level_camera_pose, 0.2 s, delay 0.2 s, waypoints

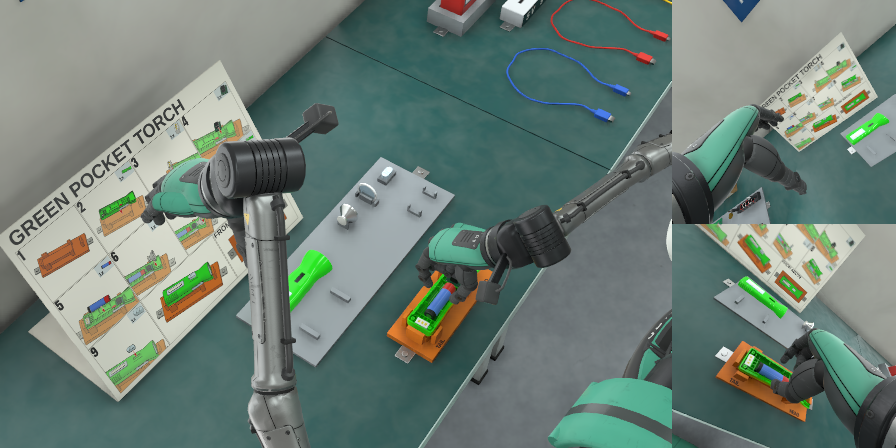R 162 1091 741, -6 100 1, -82 -5 56, 18, tips 15 24 124, 15 69 125, 7 44 66, -10 43 59, -22 39 54. L -131 783 606, 0 100 0, 75 0 -66, 96, tips 15 12 123, 21 -106 124, 4 -106 125, -12 -107 122, -28 -104 102. Camera 1157, 0 79 62, 100 -1 0
R540773435494600501418495556018t500500500i500500500m500500500r500500500l500500500 L467696402500600500575500434096t500500500i500500500m500500500r500500500l500500500

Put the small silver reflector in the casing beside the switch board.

R538768438494600501418495556020t500498500i500501500m499500506r500496505l500500505
